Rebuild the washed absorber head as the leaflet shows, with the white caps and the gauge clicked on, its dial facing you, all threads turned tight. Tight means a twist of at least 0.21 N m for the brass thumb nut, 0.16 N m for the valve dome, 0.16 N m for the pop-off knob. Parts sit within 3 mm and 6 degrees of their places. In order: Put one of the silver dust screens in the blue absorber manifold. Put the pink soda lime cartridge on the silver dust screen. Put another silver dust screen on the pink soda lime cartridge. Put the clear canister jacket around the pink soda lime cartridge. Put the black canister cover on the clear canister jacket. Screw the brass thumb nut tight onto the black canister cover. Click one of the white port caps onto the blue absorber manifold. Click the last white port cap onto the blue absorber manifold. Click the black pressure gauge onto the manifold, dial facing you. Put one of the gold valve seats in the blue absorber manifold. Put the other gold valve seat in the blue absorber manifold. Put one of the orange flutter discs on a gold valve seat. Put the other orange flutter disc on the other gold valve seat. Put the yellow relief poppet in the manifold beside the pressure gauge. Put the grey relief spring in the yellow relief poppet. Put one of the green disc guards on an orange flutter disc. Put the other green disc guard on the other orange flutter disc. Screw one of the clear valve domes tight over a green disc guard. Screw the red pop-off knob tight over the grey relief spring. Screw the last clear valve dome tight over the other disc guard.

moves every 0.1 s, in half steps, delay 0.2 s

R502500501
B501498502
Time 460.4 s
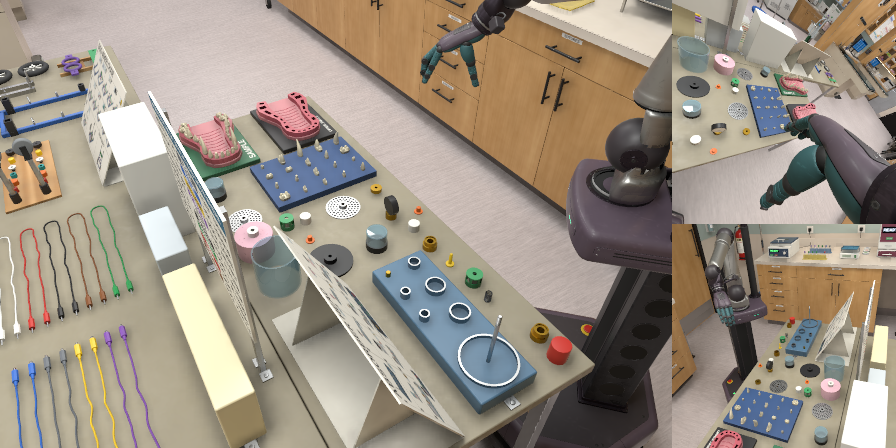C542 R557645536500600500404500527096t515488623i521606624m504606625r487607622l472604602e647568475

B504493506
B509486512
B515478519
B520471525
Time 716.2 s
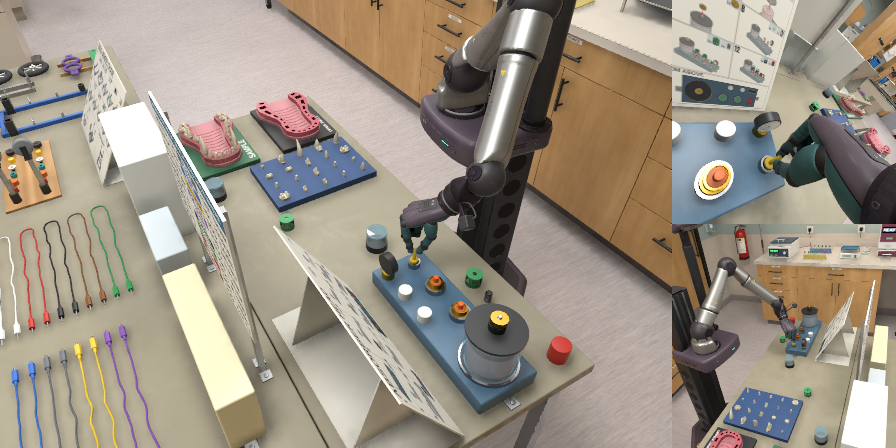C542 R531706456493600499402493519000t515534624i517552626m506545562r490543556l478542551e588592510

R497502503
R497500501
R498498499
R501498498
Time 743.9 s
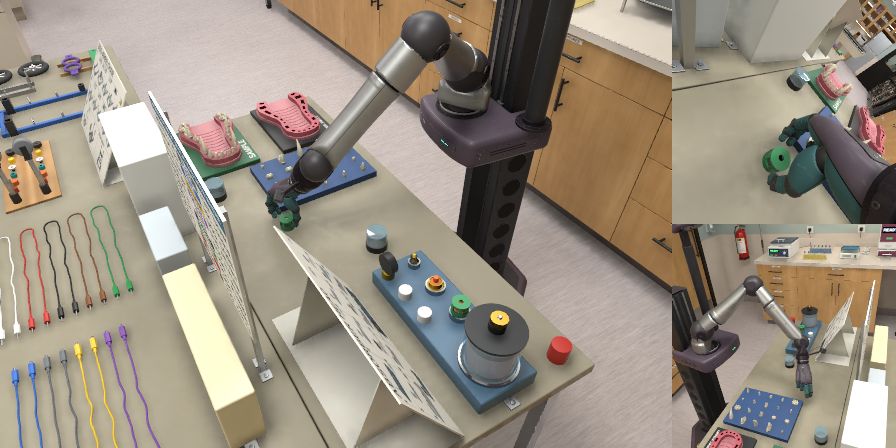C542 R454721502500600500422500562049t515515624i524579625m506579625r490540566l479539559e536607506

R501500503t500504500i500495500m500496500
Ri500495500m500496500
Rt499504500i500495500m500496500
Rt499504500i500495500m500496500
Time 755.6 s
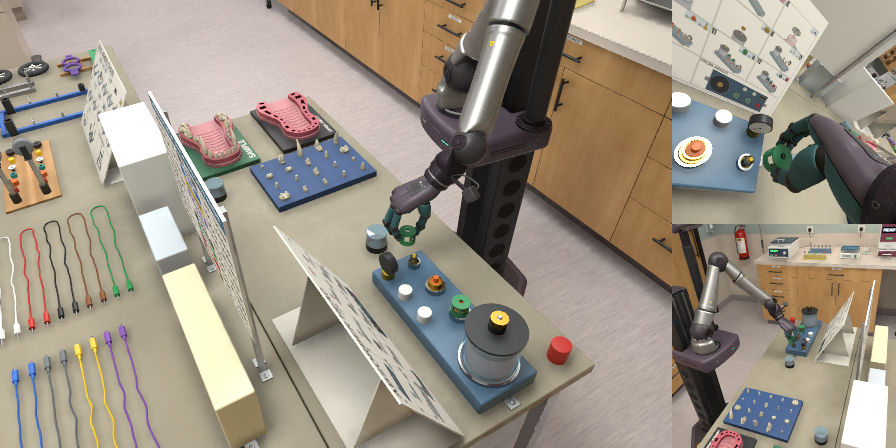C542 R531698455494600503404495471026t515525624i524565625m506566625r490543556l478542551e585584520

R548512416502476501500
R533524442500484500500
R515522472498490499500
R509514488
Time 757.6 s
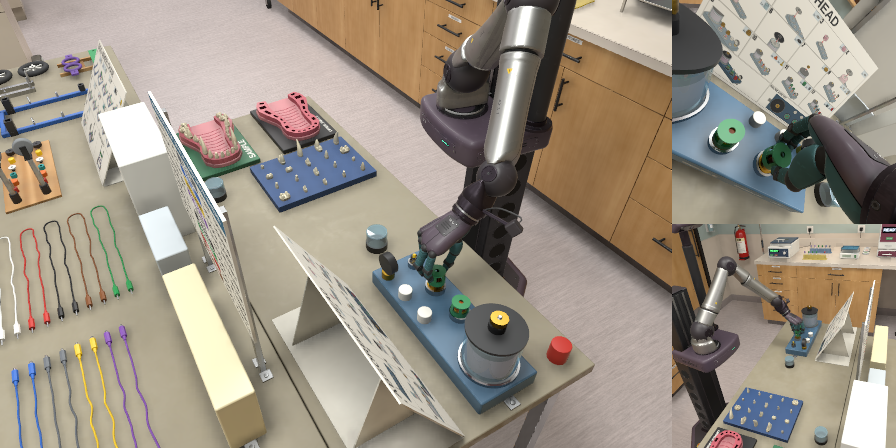C542 R540706438493600502411495455022t515527624i524565625m506562625r490543556l478542551e587591511

R501508503
Rt501509498i499494499
Rt502510498m500498500
Rt502511498i499493499
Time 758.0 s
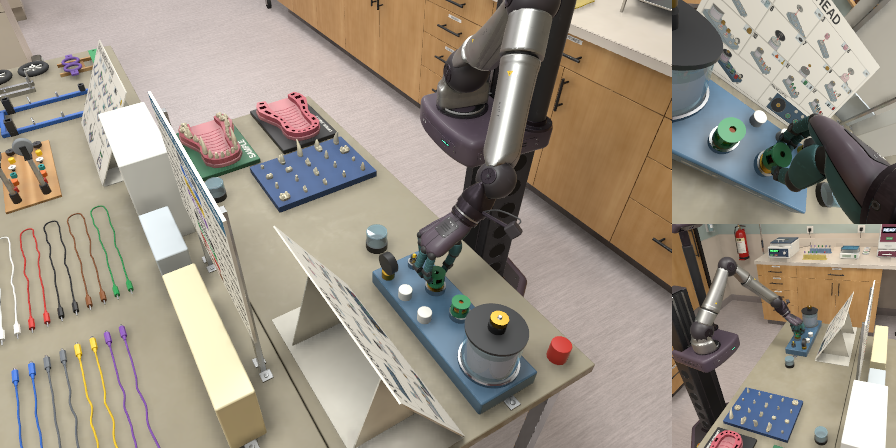C542 R540706438493600502411495455021t515527624i524565625m506562624r490543556l478542551e587592510

hold
hold
R501502503
R501496503
R501492503
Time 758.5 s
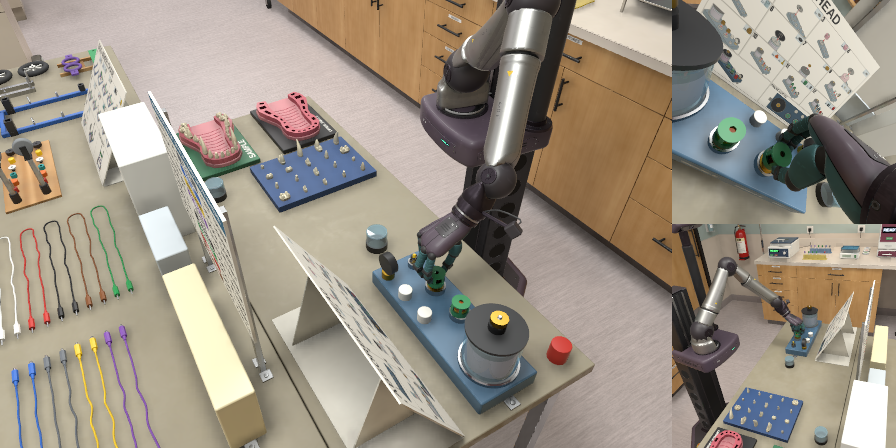C542 R541706438493600502411495455020t515528624i524565626m506561625r490543556l478542551e587592510

R501488503
Rt502508498m501500500
Rt501506498i498494498
hold
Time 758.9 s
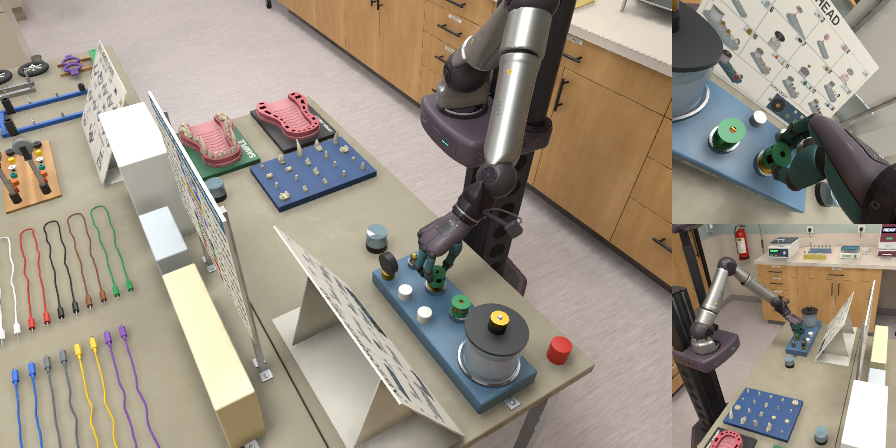C542 R541705438493600502411495455021t515528624i524565626m506561625r490543556l478542551e587591511

R499498502
hold
hold
R500500504501500503500
R502500507504500506500
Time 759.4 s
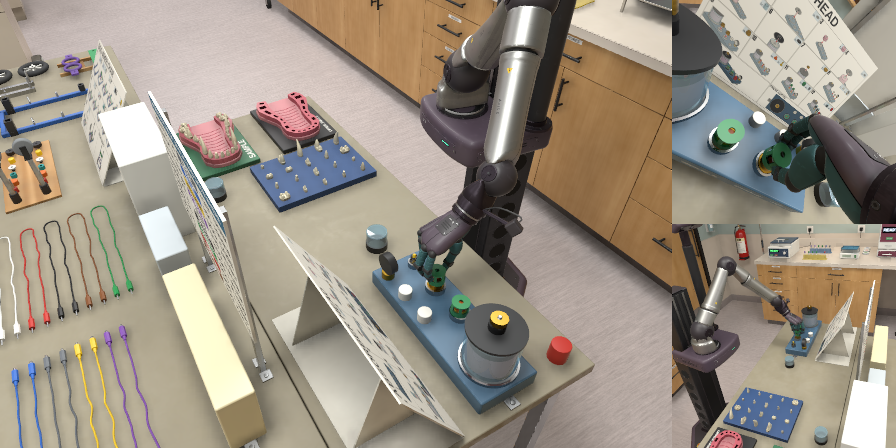C542 R541705438493600502411495455021t515527624i524565625m506561625r490543556l478542551e587591511

R503502508
R502502505
R501504503
R499504502
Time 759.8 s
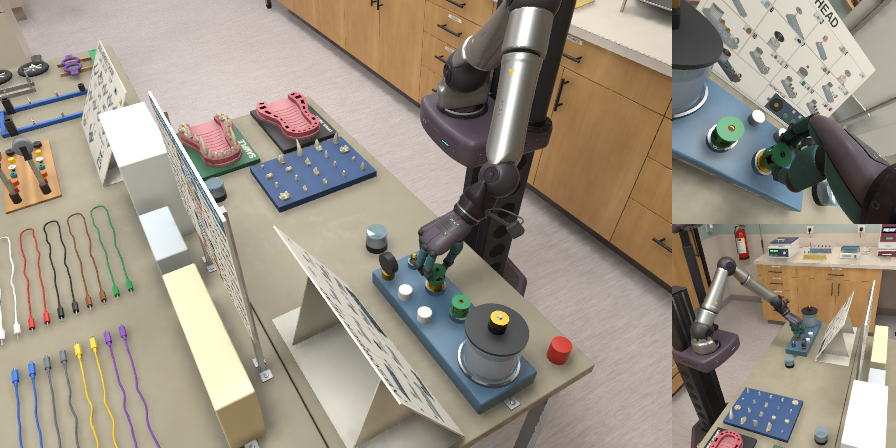C542 R541705439491599504411494455021t515527624i524565625m506561625r490543556l478542551e588592511

R501506503
R501506503
R499504502
hold
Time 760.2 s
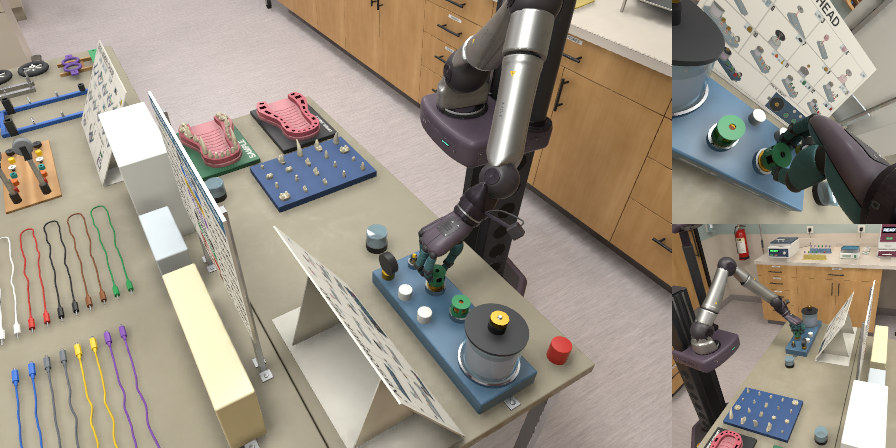C542 R541706439491599504411494455021t515527624i524565625m506561625r490543556l478542551e588592510

hold
R500498500
hold
R502498501
R504498501t502507499m500501500
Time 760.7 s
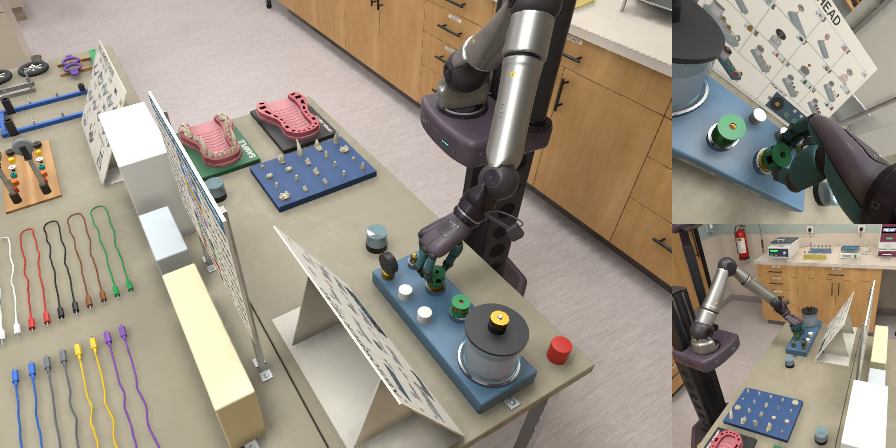C542 R541706438491599504411494455021t515527624i523565625m506561625r490543556l478542551e588592510

R505498504
hold
R502500507
R498500506
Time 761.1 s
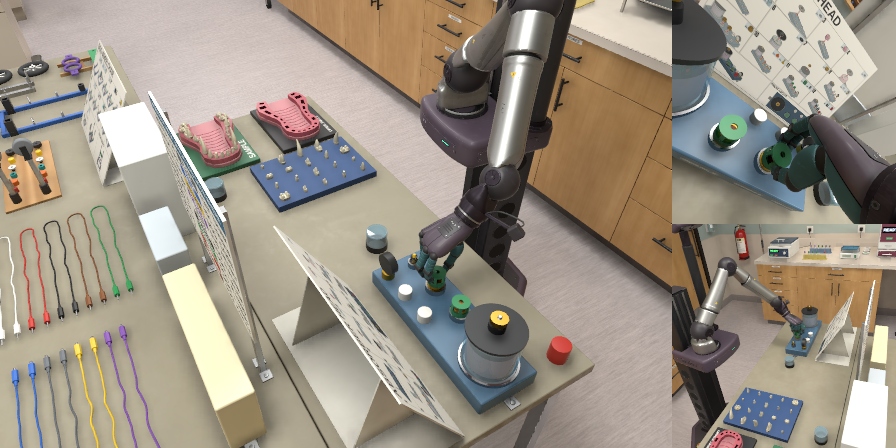C542 R541706439491599504411494455021t515527624i523565625m506562625r490543556l478542551e588592510

R496500505
hold
R496498500
R500498500
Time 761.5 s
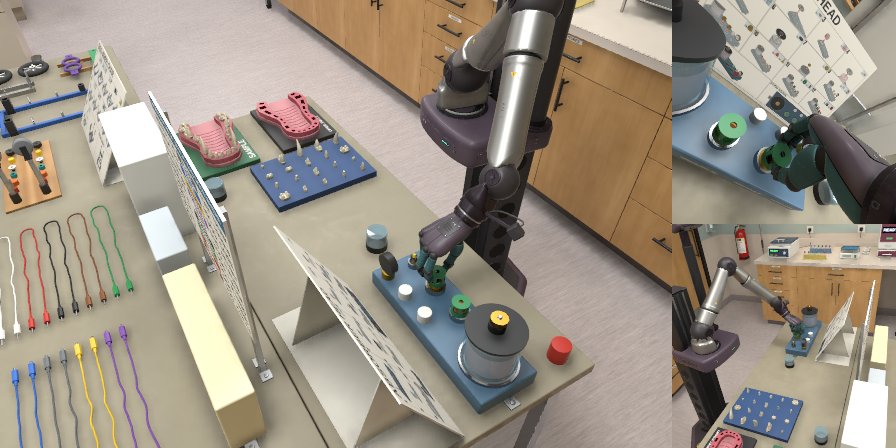C542 R541706439491600504411494455021t515527624i523565625m506562625r490543556l478542551e588592510

hold
R502502501
R502504501
R501504503
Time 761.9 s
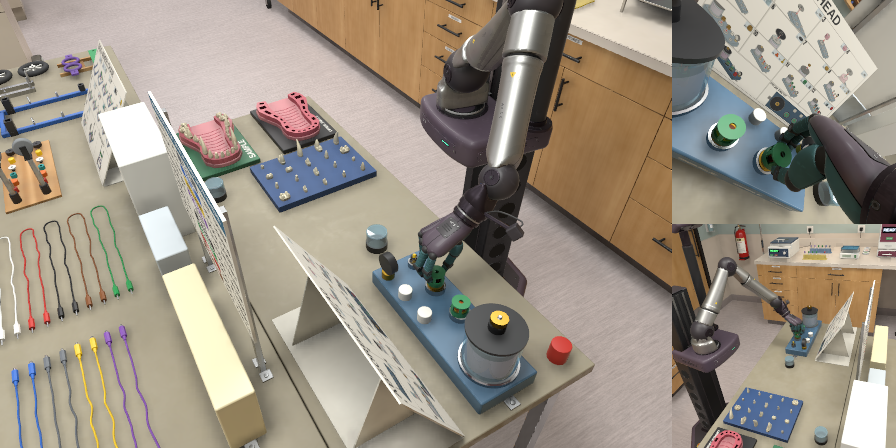C542 R541706439491599504411494455021t515527624i523565625m506562625r490543556l478542551e588592510

R501502503
hold
hold
R499502502
R499504502
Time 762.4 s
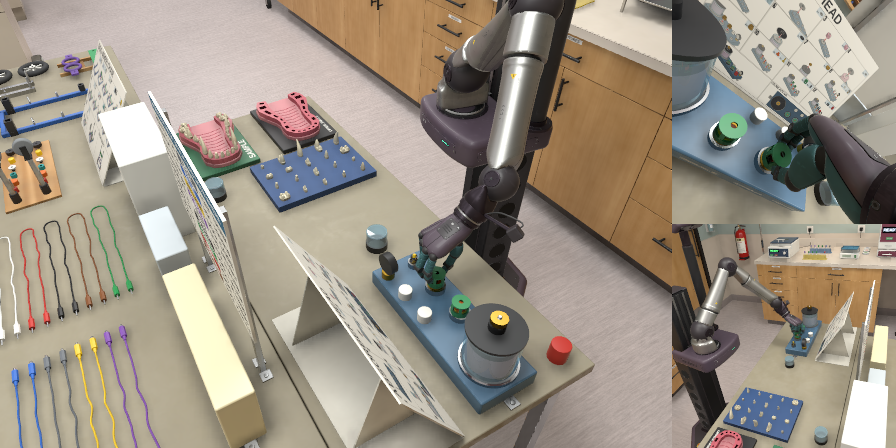C542 R541707439491599504411494455021t515527624i523565625m506562625r490543556l478542551e589593510

R499506502
R501506503
R501506503
R501506503
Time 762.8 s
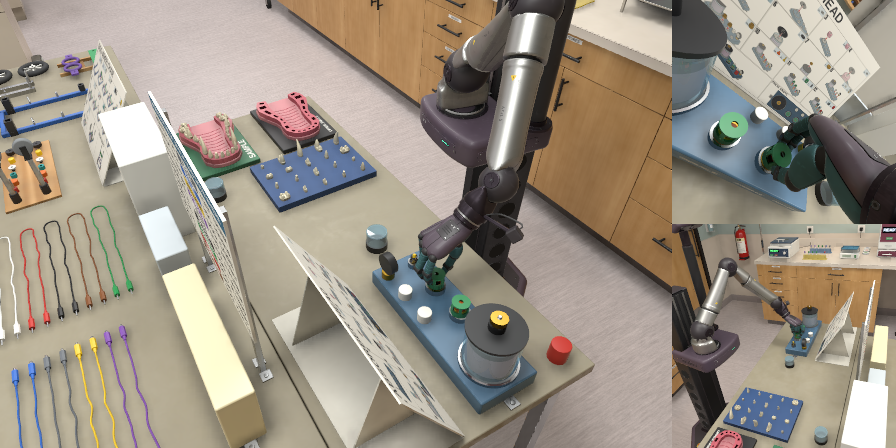C542 R541708439491599504411494455021t515527624i523565625m506562625r490543556l478542551e589593509

hold
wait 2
R499498502t500504499i500497499
Rt500499500i500499500
Rt500498500i500502500m500502500
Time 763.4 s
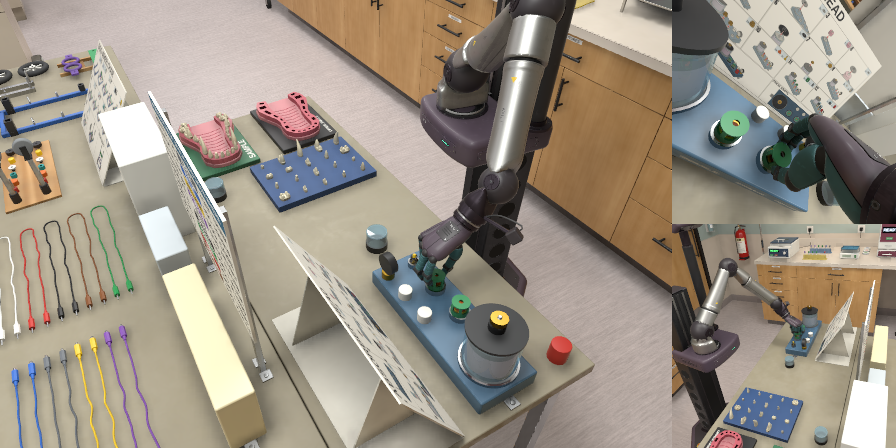C542 R541709439491599504411494455022t515527624i524565625m506562625r490543556l478542551e589594508

Rt500496500i499504500m500505500
Rt500489500i500511500m500515500r500499502l500499501
R501494503t500477500i500525499m500529500r500497503l501497503
R501476503t500477500i499531498m500535498r500499505l500499504
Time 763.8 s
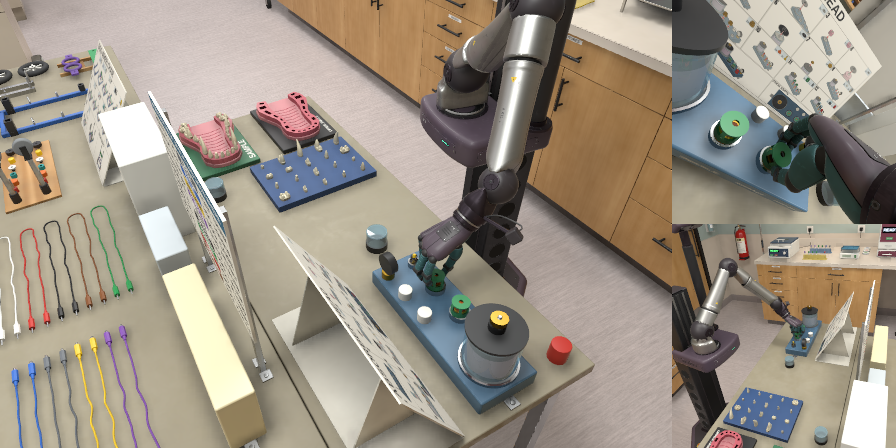C542 R541709439491600504411494455033t515522624i524571625m506568625r490543556l478542551e589594509

R501456509500502500500i500518499m500518499r500499503l500499503
R504450540499510497500i500504500m500504500r500500502l500501504
R502458576497522497500t500498500r500500502l501499504
R491476610496530494500i500498501m500498501r500500502l501499504
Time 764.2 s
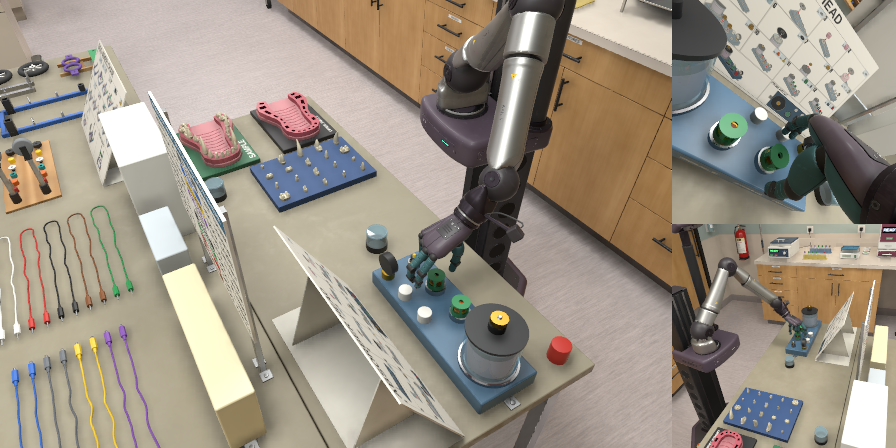C542 R541705439491599504411494456083t515500624i523598624m506598624r490541561l478540555e588591512

R474492625496536494500r500500502
R447502625496540494500r500500502
R424506616496542494500r500500502
R405508605496544494500r500500502
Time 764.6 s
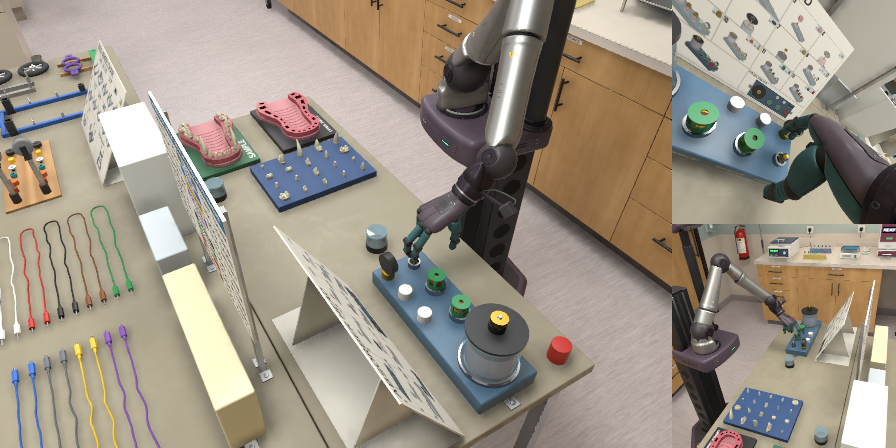C542 R538701458495600503404496473082t515499624i523595625m506595625r490541564l479539559e589584521

R394508596496542494500
R393512587497540497500
R398518578497536497500e453506484
R423528560499526497500
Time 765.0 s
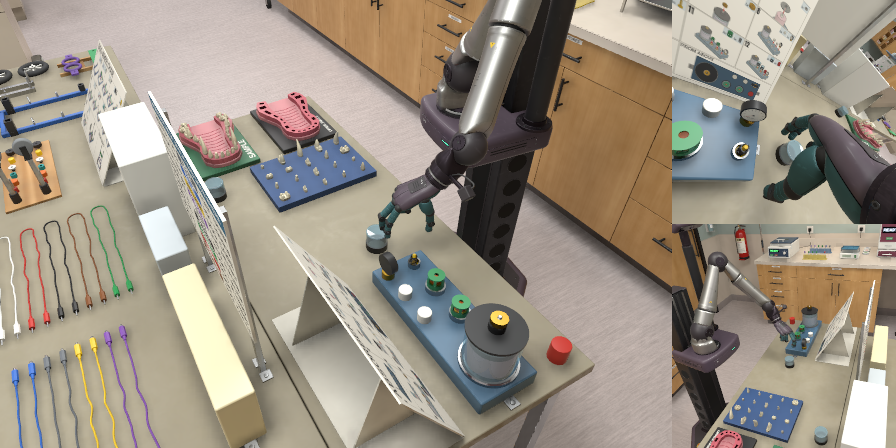C542 R524703472498600501400498494082t515499624i523595625m506595625r490541565l479539560e583582521

R450534540498518499500
R477528521
hold
hold
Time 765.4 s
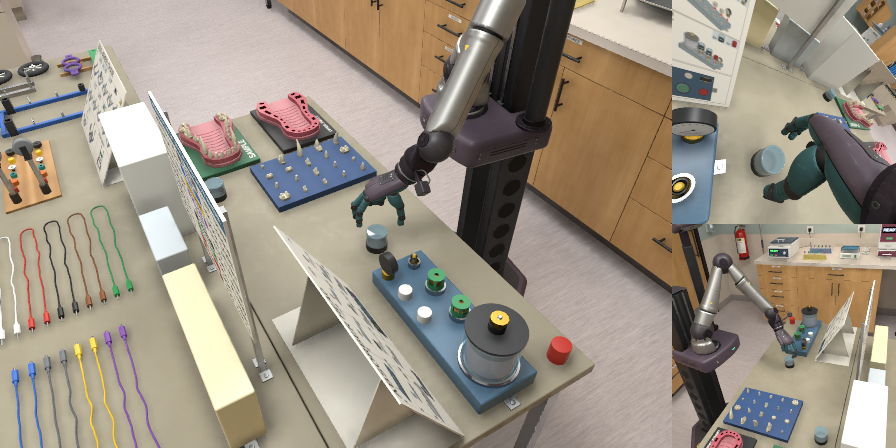C542 R512708481500600500400500509082t515499624i523595625m506595625r490541566l479539560e579585517

R501500503500500500500
hold
hold
R499512502t500506500i500495500m500495500
R499526502
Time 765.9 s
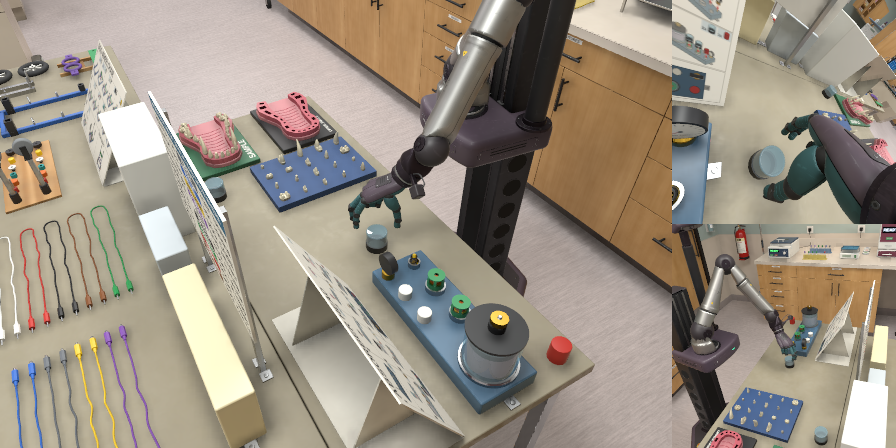C542 R511709482500600500401500510081t515499624i523595626m506595625r490541566l479539560e579586516

R501538503t500506500i500496500m500495500
R501540503t500505500i500496500m500495500
R501532503t500505500i500496500m500495500
R501520503t500505500i500496500m500495500
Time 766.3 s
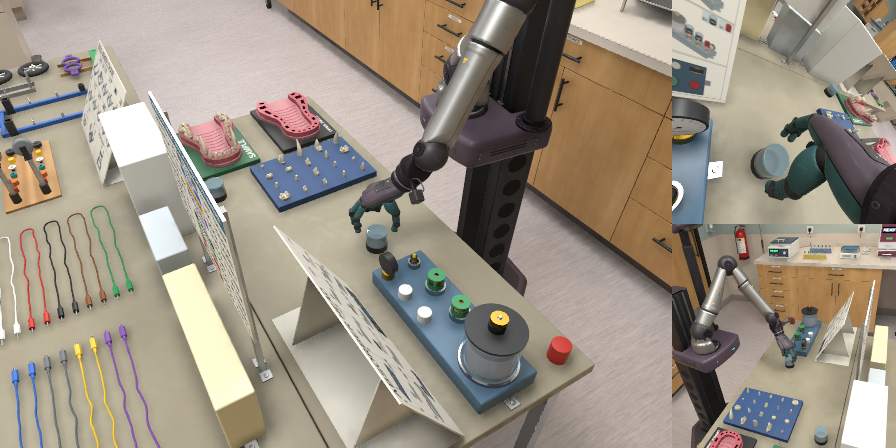C542 R511714482500600500400500510068t515506624i523589625m506589625r490541566l479539560e579589512

Rt500505500i500495500m500495500
Rt500505500i500495500m500495500
Rt500504500i500495500m500495500
Rt500504500i500495500m500495500
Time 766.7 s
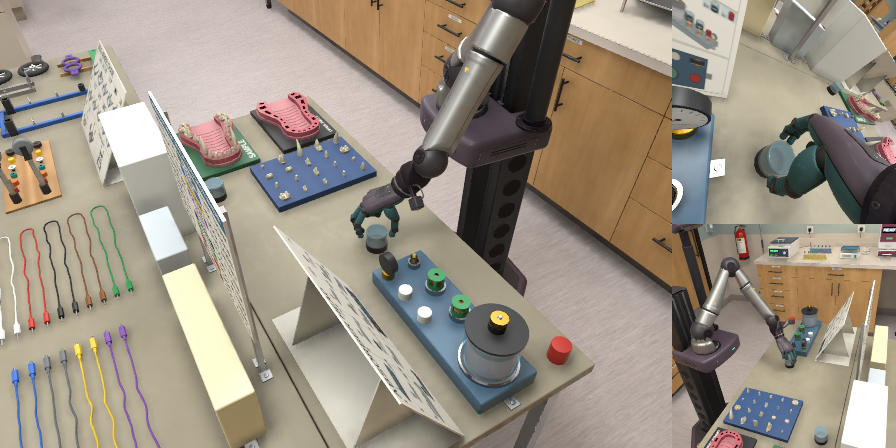C542 R511716482500600500400500510056t515512624i523583625m506582625r490541566l479539560e580591510

Rt500504500i500495500m500495500
Rt500504500i500495500m500495500
Rt500499500i500495500m501500500
Rt500507499i500497499m500497499l500500499
Rt501516498i500495499m500494498r500500497l500500497
